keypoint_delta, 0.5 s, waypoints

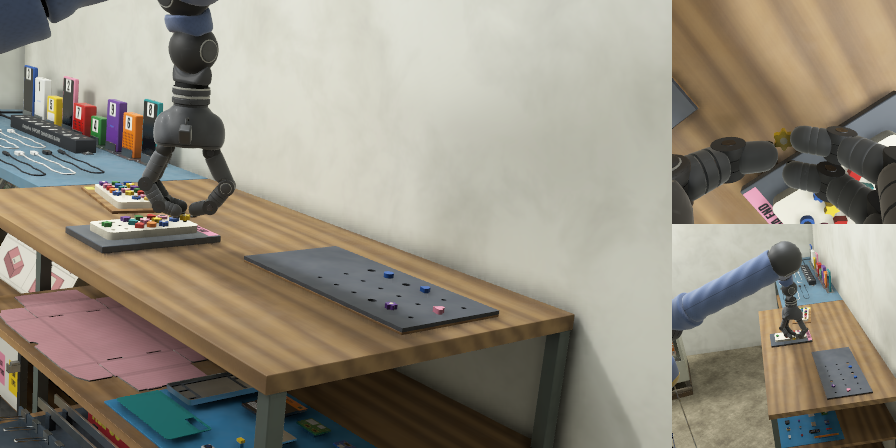R -211 363 1571, 1 100 1, -100 1 1, 6, tips 0 -17 159, 15 14 161, -15 10 160. Base. Camera 429, 2 22 97, 100 -9 0

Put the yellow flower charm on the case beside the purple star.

R399503555495501503504501501t500502499i500497499m500500500 B500500500
